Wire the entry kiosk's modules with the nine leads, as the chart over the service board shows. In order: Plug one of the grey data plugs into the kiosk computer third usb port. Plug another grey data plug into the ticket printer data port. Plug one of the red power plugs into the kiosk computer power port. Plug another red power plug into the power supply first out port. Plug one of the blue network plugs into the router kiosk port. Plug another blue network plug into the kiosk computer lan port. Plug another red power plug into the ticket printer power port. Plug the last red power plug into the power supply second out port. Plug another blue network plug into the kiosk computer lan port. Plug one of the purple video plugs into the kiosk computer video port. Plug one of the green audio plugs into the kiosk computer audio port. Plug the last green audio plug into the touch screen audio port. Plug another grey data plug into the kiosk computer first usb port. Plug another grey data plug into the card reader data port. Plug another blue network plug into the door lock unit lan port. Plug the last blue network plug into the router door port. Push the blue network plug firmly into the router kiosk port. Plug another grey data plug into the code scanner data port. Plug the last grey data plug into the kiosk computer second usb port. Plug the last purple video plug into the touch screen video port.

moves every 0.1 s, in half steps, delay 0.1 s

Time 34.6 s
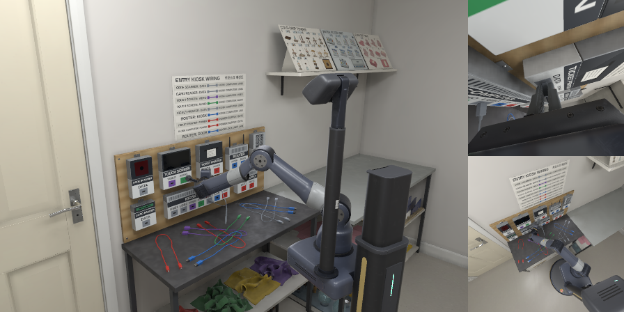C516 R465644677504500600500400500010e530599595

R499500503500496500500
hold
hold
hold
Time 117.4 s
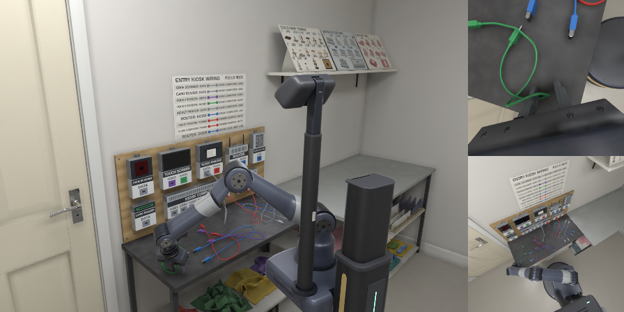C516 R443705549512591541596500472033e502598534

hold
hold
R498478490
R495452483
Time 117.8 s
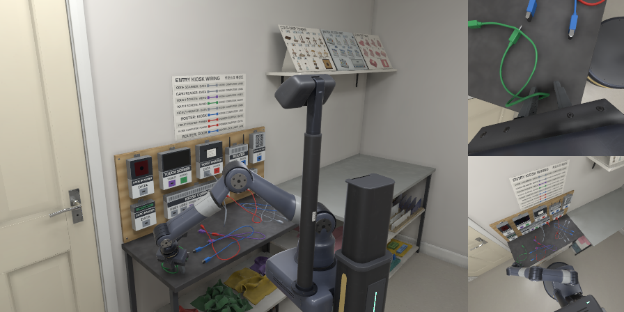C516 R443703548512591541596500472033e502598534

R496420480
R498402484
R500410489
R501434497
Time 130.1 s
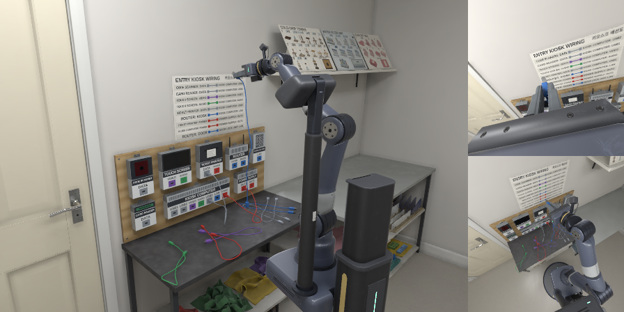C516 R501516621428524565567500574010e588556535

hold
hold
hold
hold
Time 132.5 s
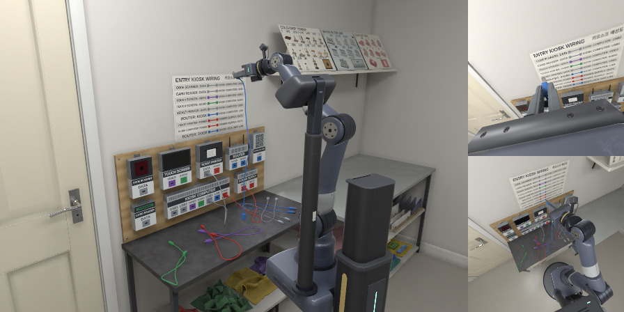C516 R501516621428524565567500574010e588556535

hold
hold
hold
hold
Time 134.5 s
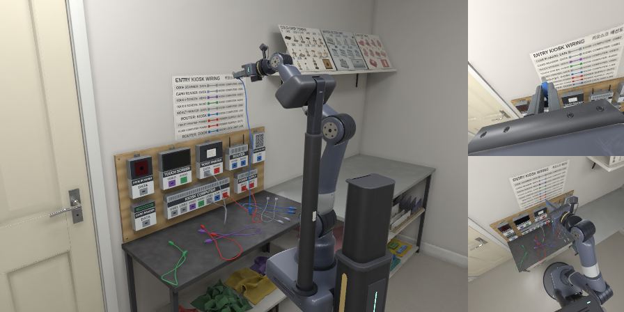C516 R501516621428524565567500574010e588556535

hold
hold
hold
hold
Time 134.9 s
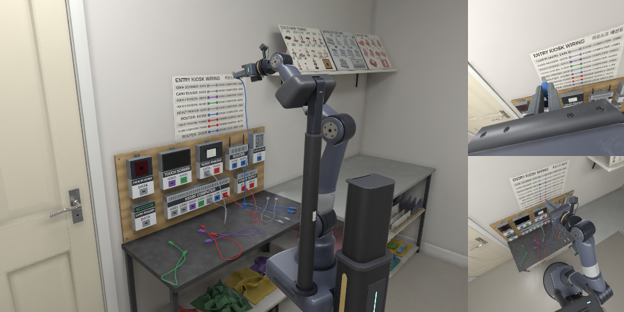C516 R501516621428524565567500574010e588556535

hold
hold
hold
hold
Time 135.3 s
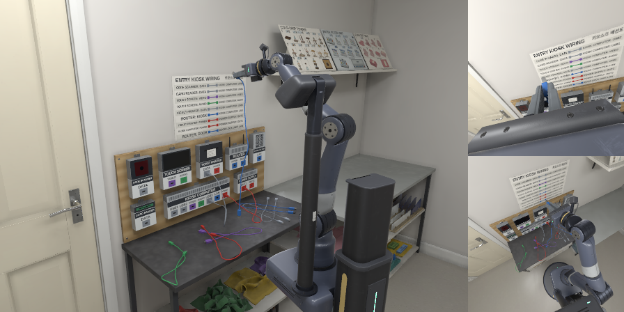C516 R501516621428524565567500574010e588556535

hold
hold
hold
hold
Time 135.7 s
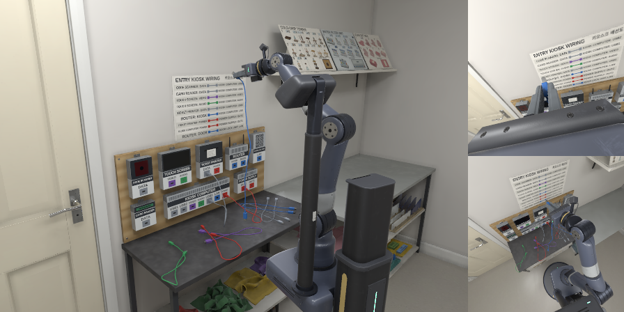C516 R501516621428524565567500574010e588556535

hold
hold
R496506521
R489514543499498498500
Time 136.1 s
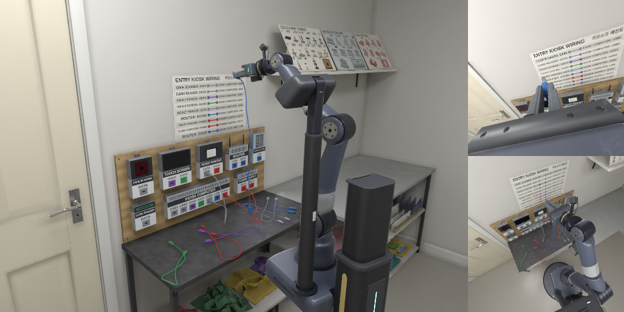C516 R501516621428524565567500574010e587556536

R486534566499494498500
R488554576500492500500
R496580575501494502500
R504596568503494501500
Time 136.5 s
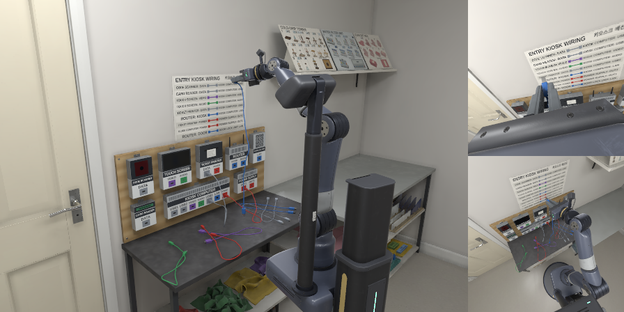C516 R499525636425524562564500577010e583555539

R512598566
R516592578500496500500
R521566595
R526540612499498498500
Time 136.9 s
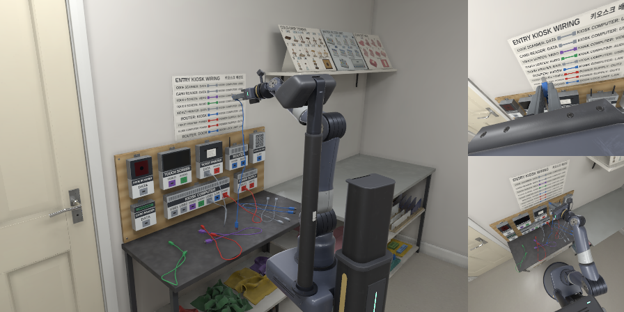C516 R501545651423524559561500579010e579555545

R529526609496498500500
R528526596494498502500
R525530572493500503500
R525540550487502505500
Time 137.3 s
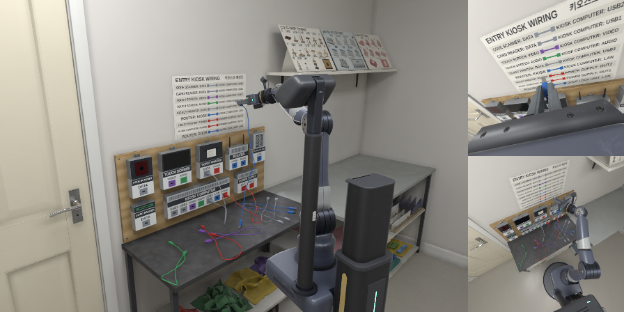C516 R507552674422525557559503580010e575556562

R529562540480502508500
R536586541470502510500
R541604544464502512500
R544612540460500514500
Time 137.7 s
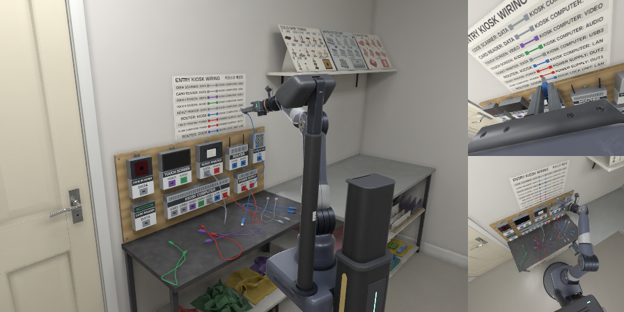C516 R514567683421530553560522577010e575558570

R540612535455500516500
R535604529452498520500
R527588519451498522500
R520572511451496522500
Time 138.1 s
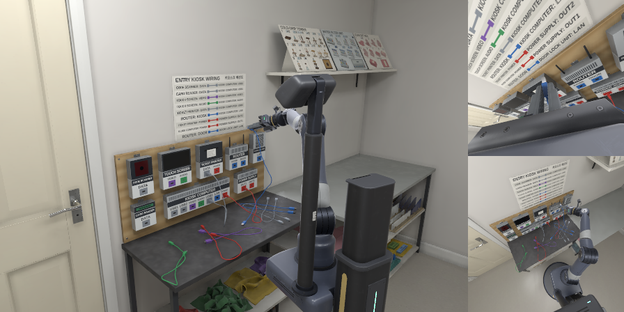C516 R522591690416535541554554565010e577563583

R513560505451494524500
R512552502454492525500
R511550500455490527500
R509548501456490529500
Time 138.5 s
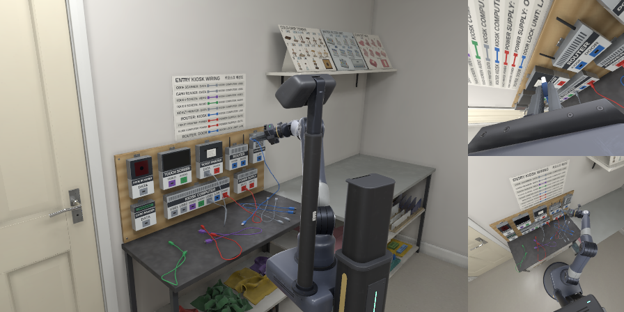C516 R525604691408530525538582542010e579570595

R509548501458490530500
R507548501461490531500
R500560506463490530500
R490576513467490531500
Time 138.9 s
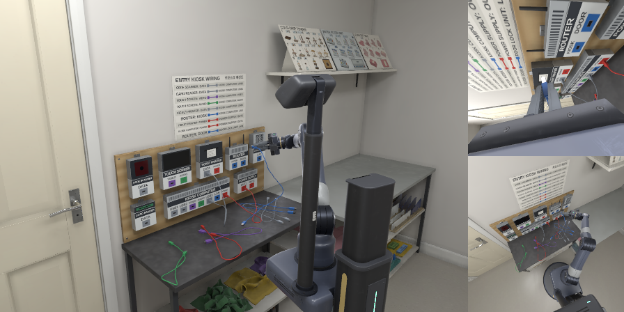C516 R527615692402514512515598515010e581579608

R468592522475492523500
R449602529486496512500
R437594536
R437578541
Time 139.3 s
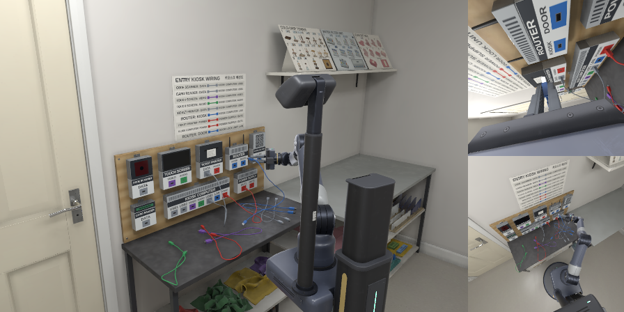C516 R519635698400501505501600499010e577596622

R447550539
R462522533501502502500
R480504519
R495500504
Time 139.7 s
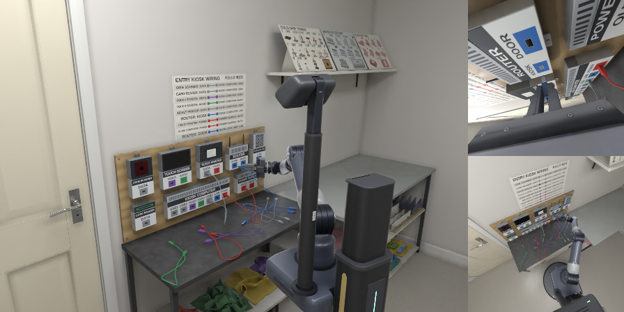C516 R508645706400500506500600500010e572607627

hold
hold
hold
hold
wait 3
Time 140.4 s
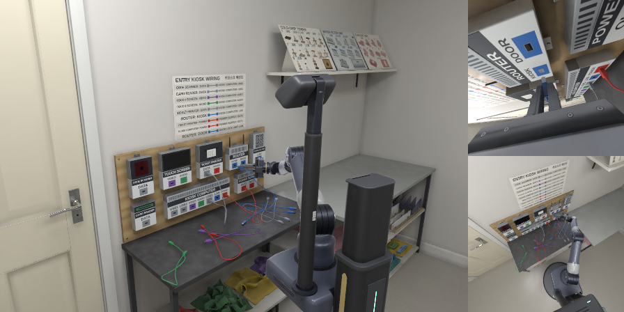C516 R508645706400500506500600500010e572606627

R499496498
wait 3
R499498498
R494498502
R491498504
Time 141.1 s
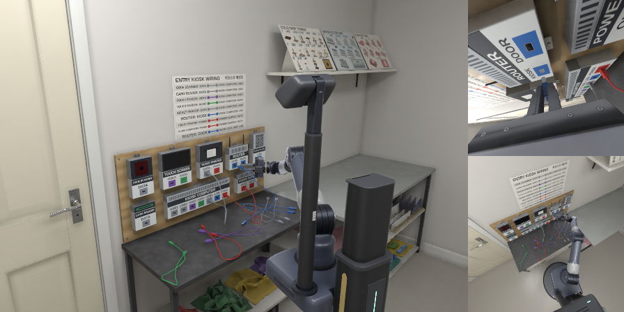C516 R507645707400500506500600500010e572607627

R491498504
R493498505
R494498507
R492498507
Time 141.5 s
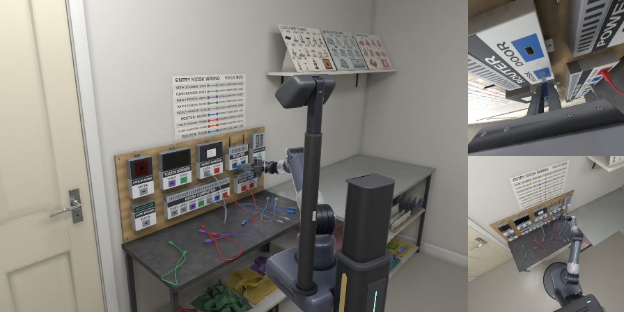C516 R505645708400500506500600500010e571609628

R491498506
R493498505
R494498507
R494498507
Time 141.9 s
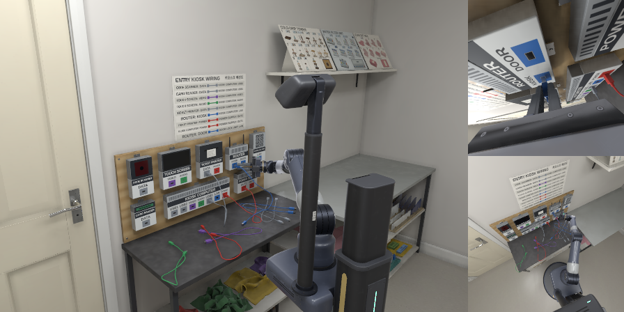C516 R504645710400500506500600500010e570611629

R491498506
R490498508
R489498509
R489498509
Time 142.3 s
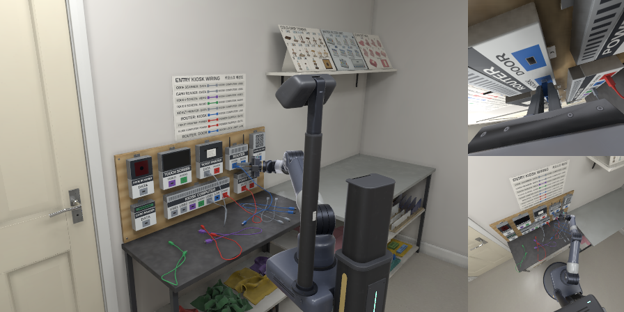C516 R503645711400500505500600500010e569613630

R485498510
R486498512
R486498512
R483498516
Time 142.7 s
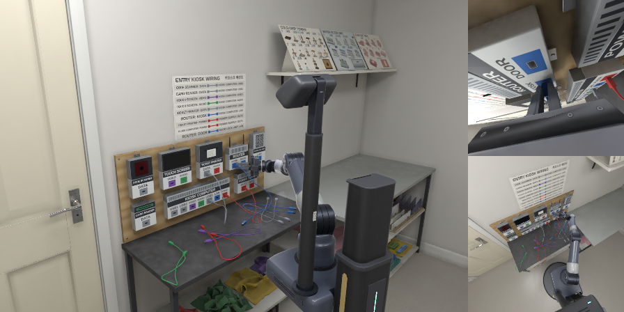C516 R502645712400500504500600500010e569616631

R481498516
R498502501500500500500
R496500502500504500500
hold
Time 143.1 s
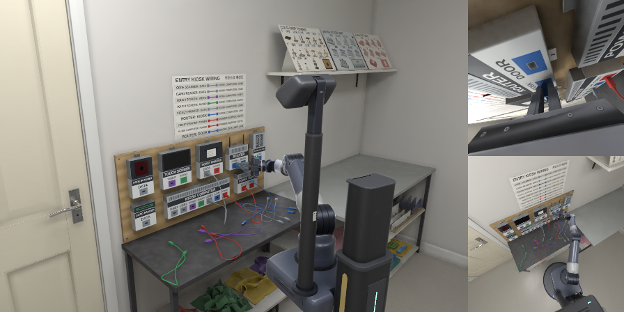C516 R502645712400500503500600500010e569615631

hold
R494500502
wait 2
R493498503500504500500
R490498506
R489498509
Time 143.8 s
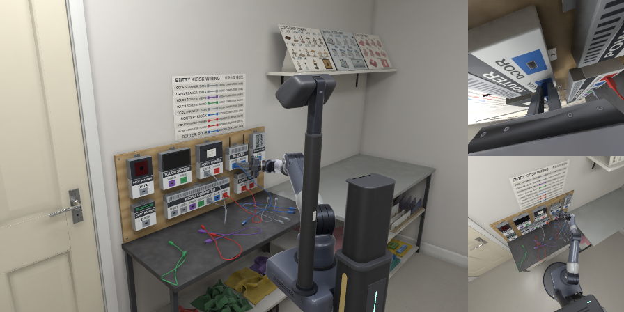C516 R502645712400500505500600499010e569615631

hold
R493498503
R500498496
R502498495
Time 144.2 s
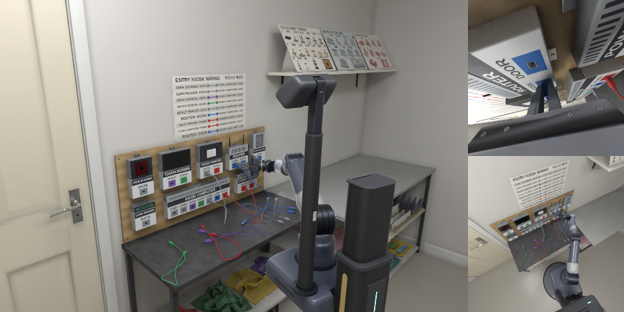C516 R502645712400500505500600499010e569614630

hold
hold
R500498496502500499511
hold
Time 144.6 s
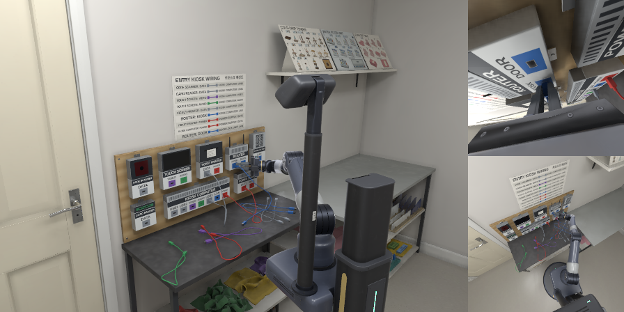C516 R502645712400500506500600500011e569613630

hold
hold
hold
hold
R519498488
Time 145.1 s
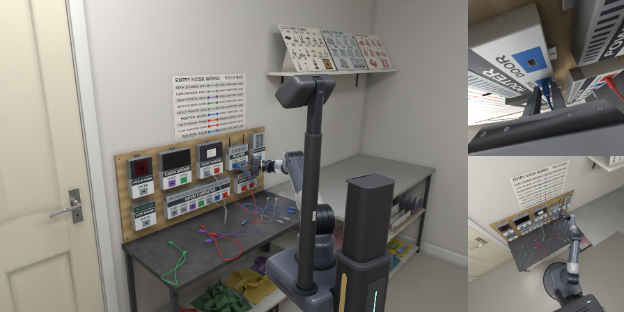C516 R502645711400500506500600500021e569613630

R540498475
R566496456505496496500
R582496441511490489500
R585494429519482477500
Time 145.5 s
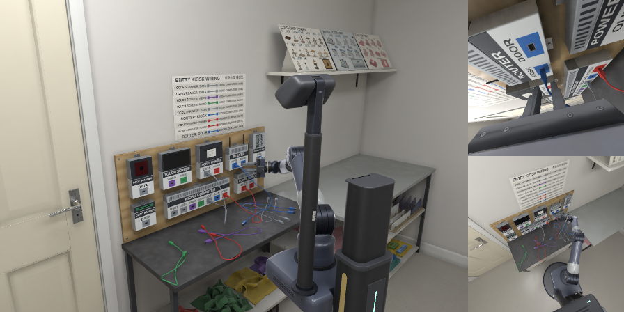C516 R515644703400504503504600504021e576603626

R577492423528476467500
R568492423530472462500
R560494424529472460500
R549498428528472458500
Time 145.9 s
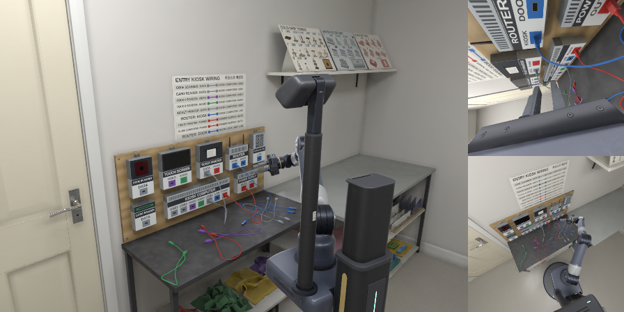C516 R530643686405530488526593526021e582589617

R539500432526474457500
R528502437525474455500
R519502440524476453500
R516504444523478452500
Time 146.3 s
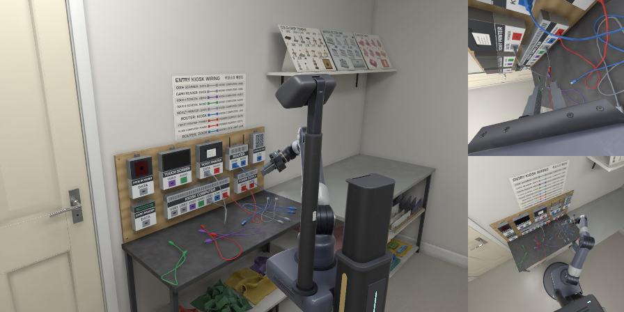C516 R536644673423561481547574549021e580577605

R514502445523480452500
R512502445522482452500
R514502445521484450500
R515502446520486449500
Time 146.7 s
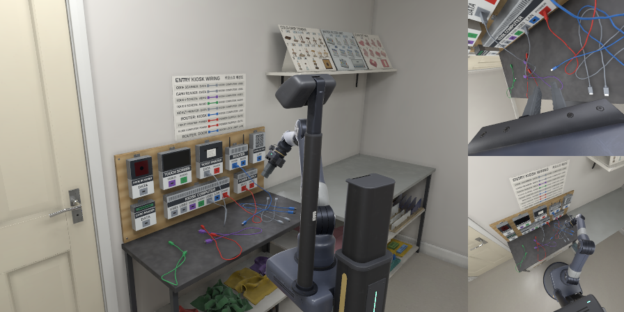C516 R539645661453587484560545566021e574567590

R516500448521488450500
R516498450519490451500
R516496455518494454500
R512496465515496464500
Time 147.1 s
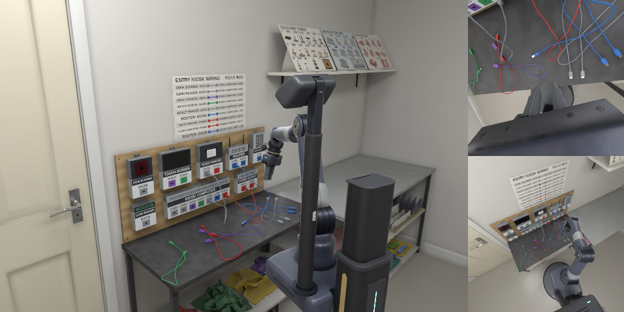C516 R542645650488599495565511575021e571560575

R509496475510498477500
R505498487504498488500
hold
hold
